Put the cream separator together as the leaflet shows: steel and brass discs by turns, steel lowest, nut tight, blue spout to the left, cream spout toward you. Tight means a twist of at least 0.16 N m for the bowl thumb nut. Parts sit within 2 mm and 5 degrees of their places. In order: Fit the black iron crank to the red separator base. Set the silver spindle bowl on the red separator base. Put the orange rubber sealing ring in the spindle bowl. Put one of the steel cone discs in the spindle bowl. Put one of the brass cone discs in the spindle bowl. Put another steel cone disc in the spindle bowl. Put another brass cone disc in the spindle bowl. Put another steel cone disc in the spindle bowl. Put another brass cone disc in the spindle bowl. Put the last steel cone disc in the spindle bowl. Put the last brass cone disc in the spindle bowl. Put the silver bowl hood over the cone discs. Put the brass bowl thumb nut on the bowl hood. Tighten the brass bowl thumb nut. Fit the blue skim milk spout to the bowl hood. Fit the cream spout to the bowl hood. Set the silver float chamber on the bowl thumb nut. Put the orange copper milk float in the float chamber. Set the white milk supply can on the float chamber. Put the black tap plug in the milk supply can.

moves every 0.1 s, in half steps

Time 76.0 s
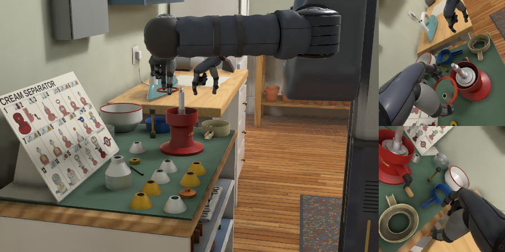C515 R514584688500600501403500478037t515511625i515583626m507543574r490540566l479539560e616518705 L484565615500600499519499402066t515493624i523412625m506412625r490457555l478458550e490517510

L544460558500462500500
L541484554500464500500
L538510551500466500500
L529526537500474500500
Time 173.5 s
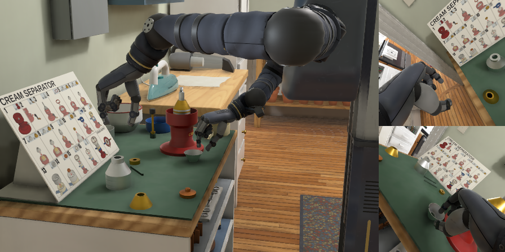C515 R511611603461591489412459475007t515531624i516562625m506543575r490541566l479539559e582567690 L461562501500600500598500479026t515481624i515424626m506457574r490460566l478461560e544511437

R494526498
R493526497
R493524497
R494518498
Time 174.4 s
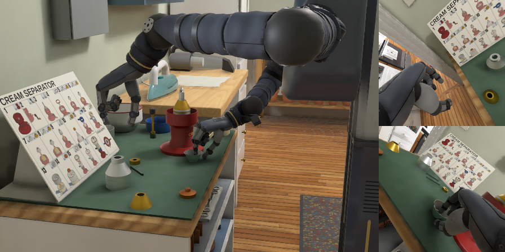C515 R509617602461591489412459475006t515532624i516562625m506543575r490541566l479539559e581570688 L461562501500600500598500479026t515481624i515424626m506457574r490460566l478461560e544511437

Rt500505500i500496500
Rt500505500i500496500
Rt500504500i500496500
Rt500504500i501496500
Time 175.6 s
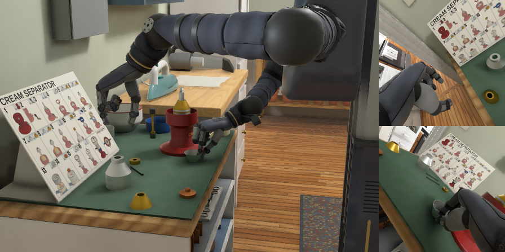C515 R509616602461591489412459475000t515540625i517551626m507543571r490541562l479540556e581570688 L461562501500600500598500479026t515481624i515424626m506457574r490460566l478461560e544511437

R502492501503498499500m500500497l500500498
R502480501505498498500m500500497r500500497l500500498
R500476496511494494500
R498480493520488488500m500500497r500501498l500501498
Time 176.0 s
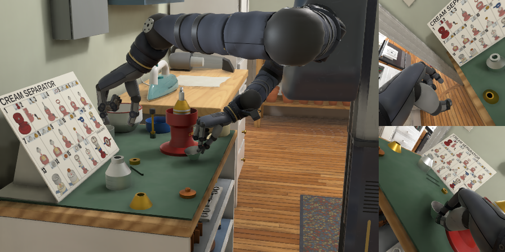C515 R508612602464593494412464470000t515540625i517551625m507543567r490541559l479540554e578568688 L461562501500600500598500479026t515481624i515424626m506457574r490460566l478461560e544511437

R499484491525484486500e436482495
R499488491527482485500
R497490490530482484500m500501498r500501499l500501499
R498492489531482482500
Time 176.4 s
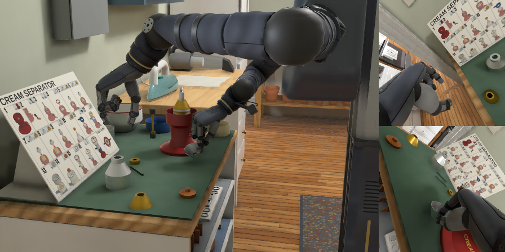C515 R508610600475596510414483453000t515540625i517551625m507544565r490542558l478541552e566566686 L461562501500600500598500479026t515481624i515424626m506457574r490460566l478461560e544511437

R498494489531484482500
R497494490528484483500
R499492491528484483500
R499494491530484484500
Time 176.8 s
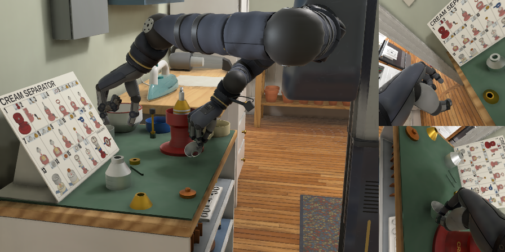C515 R508608599486595528419505441000t515540625i517551625m507544564r490542558l478541552e552564680 L461562501500600500598500479026t515481624i515424626m506457574r490460566l478461560e544511437

R497496490530482484500e435478462
R497496490528482483500
R498494493528484483500
R500496494530484484500
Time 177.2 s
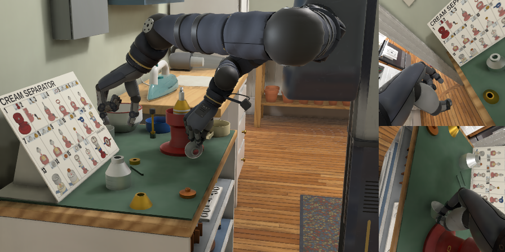C515 R507607598492588547429528435000t515540625i517551625m507544564r490542558l478541552e540560672 L461562501500600500598500479026t515481624i515424626m506457574r490460566l478461560e544511437

R498498493530484484500
R498500493528484483500t503510497
R498500493528482483500
R500500494530482484500
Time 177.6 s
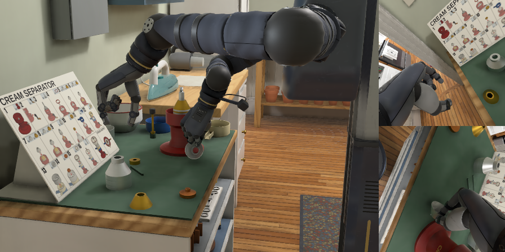C515 R506606597496578562441548435000t515540625i517551625m507544564r490542558l478541552e531557662 L461562501500600500598500479026t515481624i515424626m506457574r490460566l478461560e544511437

R500500496530484484500
R500500496528484483500e468480455
R500500496528482483500e461462457
R501502498530482484500e463462456
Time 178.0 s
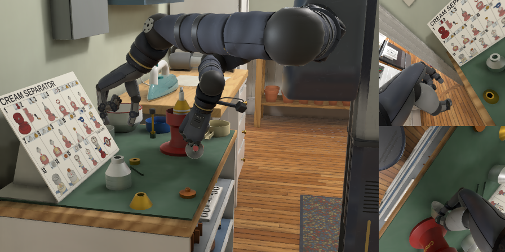C515 R506605597495561579459571443000t515540625i517551625m507544564r490542558l478541552e523552652 L461562501500600500598500479026t515481624i515424626m506457574r490460566l478461560e544511437

R501504498530484484500e470468456
R501504498528484483500e471464452
R501502498528484483500
R501502498527484485500e479472449
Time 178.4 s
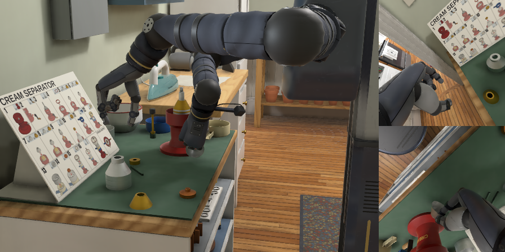C515 R505605596491543590475586456000t515540625i517551625m507544564r490542558l478541552e517546642 L461562501500600500598500479026t515481624i515424626m506457574r490460566l478461560e544511437

R502504501528484483500e481470450
R500504500528482483500e491492456
R502506501528482483500e505526464
R504508501527484485500e512540468
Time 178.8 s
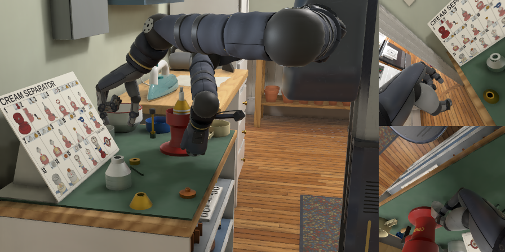C515 R505605596484525595492596474000t515540625i517551625m507544564r490542558l478541552e515545632 L461562501500600500598500479026t515481624i515424626m506457574r490460566l478461560e544511438

R503510503527484487500e507524464
R502512505524486488500e500502461
R500512504517490489500e497494464
R500510504509494493500e499496474
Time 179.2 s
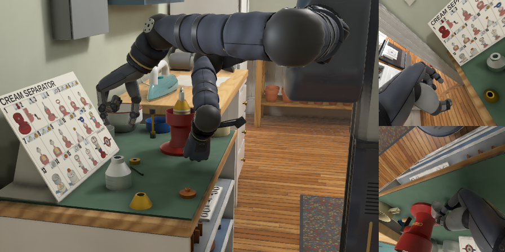C515 R505606596477512597501599488000t515540625i517551625m507544564r490542558l478541552e516547626 L461562500500600501598501479026t515481624i515424626m506457574r490460566l478461560e542510438

hold
hold
Rt503511497i500496499
R500502511500500500500
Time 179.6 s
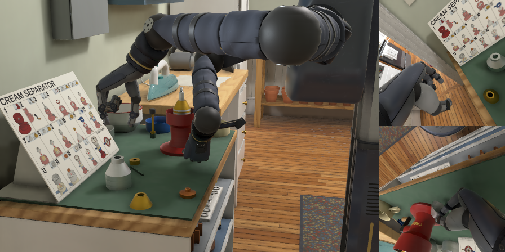C515 R505607596476511597503599490000t515540625i517551625m507544564r490542558l478541552e516547627 L461562500500600500598500479026t515481624i515424626m506457574r490460566l478461560e540509439

hold
R502502501
R502506501t503508497m500500501
R501510503l501500501e505514487
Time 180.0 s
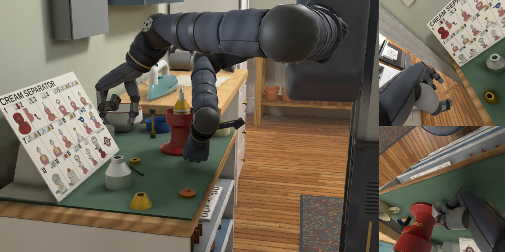C515 R504608598476511597503599490000t515542625i516553626m507544564r490542558l478541552e516547626 L461562502500600500598500478026t515481624i515424626m506457574r490460566l478461560e541509439

R504512500t502507498e507516488
R507512494m500500501r500500501l500499501e506514485
R506508490m500500501e505510482
R507508488497500501500
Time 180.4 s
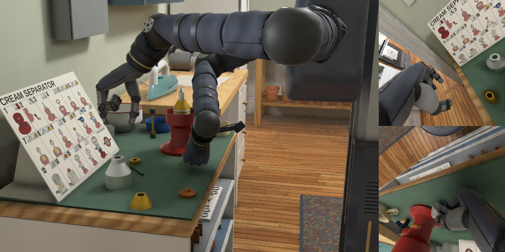C515 R504610596476511597503599490000t515541625i516552626m507544566r490542559l478541553e517550625 L461562501500600500598500479026t515481624i515424626m506457574r490460566l478461560e543511438

R507508488494500500500i501495498m500500501
R509508488493500497500e507512494
R507508492494500498500e509516493
R505508498494500500500e507514492
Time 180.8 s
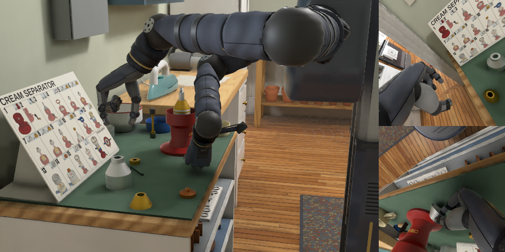C515 R506611593476514596504599486000t516539626i517552626m507544566r490542559l478540553e519553625 L461562500500600501598501479026t515481624i515424626m506457574r490460566l478461560e542510438

R501508503
R500506506i500497499m500500501r500500501l501500501
hold
hold
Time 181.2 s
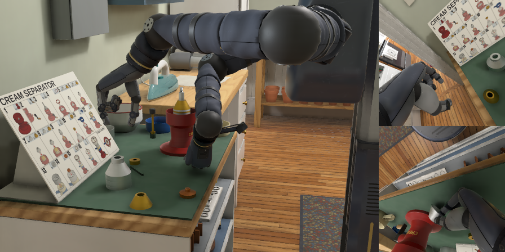C515 R506612593476516596504599484000t517537626i517551625m507544567r490542560l479540554e519554626 L461562501500600500598500479026t515481624i515424626m506457574r490460566l478461560e540509439

R502502505t500511496
R501502503
hold
hold
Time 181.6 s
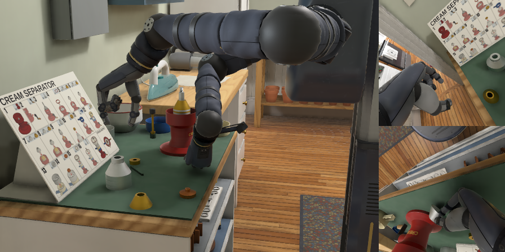C515 R506612593476516596504599484000t516537625i517551625m507544567r490542560l479540554e519554626 L461562501500600500598500479026t515481624i515424626m506457574r490460566l478461560e540509439

hold
hold
R501500503
hold
R501502503
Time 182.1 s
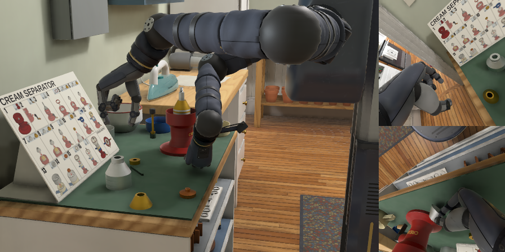C515 R506611593477516596504599484000t516538625i517551625m507544567r490542560l479540554e519554626 L461562501500600500598500479026t515481624i515424626m506457574r490460566l478461560e540509439

hold
Rt500509497
Rt500504499i500499500
Rt500499500i500501500
Rt500498500i500502501
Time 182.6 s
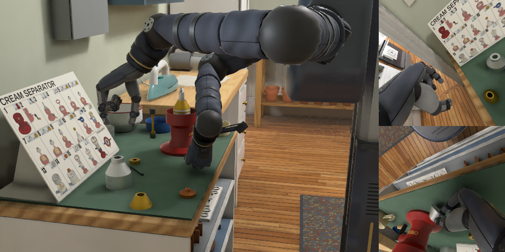C515 R506611593477516596503599484000t516536626i517551625m507544567r490542560l479540554e519554626 L461562501500600500598500479026t515481624i515424626m506457574r490460566l478461560e540509439

Rt500497500i499503501
Rt500496500i499505501
Rt500495499i499508500m500500503r500500502l500500502
Rt499499499i499506499m500499505r500498503l500498503
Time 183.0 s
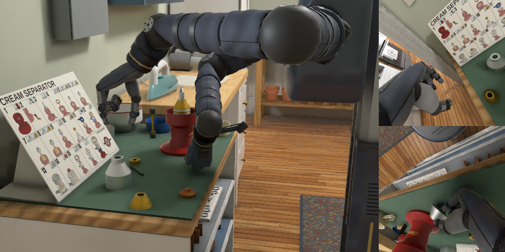C515 R506612593477516596504599484002t516533625i516555626m507544568r490542560l479540554e519554626 L461562501500600500598500479026t515481624i515424626m506457574r490460566l478461560e540509439

Rt499502499m500499505r500498504
Ri500502500r500498503l500499503
Rm500500502r500500502
Rt500501500r500500502
